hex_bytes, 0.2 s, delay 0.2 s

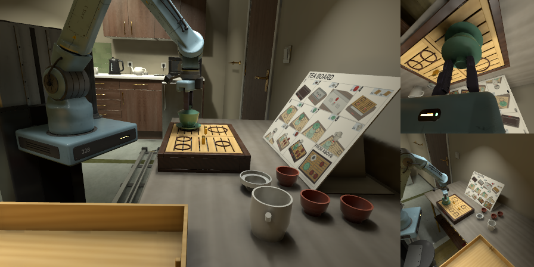R -33 139 835, 0 100 1, 29 -1 96, 27. Base. Camera 1098, 1 28 96, 100 -3 0

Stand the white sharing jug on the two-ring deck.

7DE7D772D8067F57E39E9800800800
